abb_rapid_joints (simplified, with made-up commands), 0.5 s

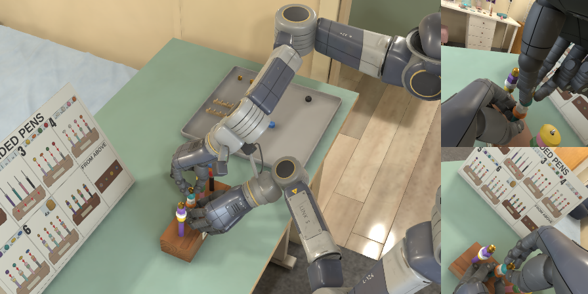R joints 18 90 -93 88 53 -80 83, 558 -30 156, 0 0 -100, 99 -13 0, 4, tips 12 37 125, 24 55 126, 6 56 125, -10 41 61, -21 40 55. L joints -4 34 -63 83 -32 -89 146, 558 -33 86, 74 -36 -58, -43 -90 0, 4, tips 15 -39 124, 21 -57 125, 4 -60 125, -12 -53 122, -27 -55 109. Torso joints 629. Base. Camera 393 808 1111, 9 -71 -70, -99 -12 0
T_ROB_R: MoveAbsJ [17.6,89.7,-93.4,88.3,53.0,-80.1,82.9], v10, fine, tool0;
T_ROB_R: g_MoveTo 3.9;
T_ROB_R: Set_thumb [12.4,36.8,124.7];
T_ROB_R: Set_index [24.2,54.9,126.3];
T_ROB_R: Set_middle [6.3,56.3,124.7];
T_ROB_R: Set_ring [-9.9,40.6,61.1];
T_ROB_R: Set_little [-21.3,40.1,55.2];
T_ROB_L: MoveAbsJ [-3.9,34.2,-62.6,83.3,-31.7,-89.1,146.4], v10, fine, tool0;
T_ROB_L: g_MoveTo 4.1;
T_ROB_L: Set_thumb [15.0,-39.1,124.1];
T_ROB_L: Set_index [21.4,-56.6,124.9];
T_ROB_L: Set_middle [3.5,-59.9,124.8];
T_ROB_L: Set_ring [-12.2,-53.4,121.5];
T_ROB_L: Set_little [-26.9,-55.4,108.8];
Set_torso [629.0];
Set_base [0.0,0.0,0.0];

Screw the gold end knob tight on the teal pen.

T_ROB_R: MoveAbsJ [-2.3,91.5,-96.0,63.5,63.6,-106.9,123.3], v200, fine, tool0;
T_ROB_R: g_MoveTo 5.0;
T_ROB_R: Set_thumb [12.4,35.3,124.5];
T_ROB_R: Set_index [24.1,56.6,126.1];
T_ROB_R: Set_middle [6.3,58.4,124.7];
T_ROB_R: Set_ring [-9.8,40.3,61.5];
T_ROB_R: Set_little [-20.9,40.1,55.1];
T_ROB_L: MoveAbsJ [-4.0,34.2,-62.6,83.5,-31.8,-89.3,146.4], v10, fine, tool0;
T_ROB_L: g_MoveTo 0.0;
T_ROB_L: Set_thumb [16.2,-54.7,118.2];
T_ROB_L: Set_index [20.7,-47.4,121.6];
T_ROB_L: Set_middle [4.3,-52.5,121.7];
T_ROB_L: Set_ring [-12.2,-53.5,121.5];
T_ROB_L: Set_little [-27.7,-55.2,108.9];
Set_torso [627.9];
Set_base [-0.2,-0.1,0.0];
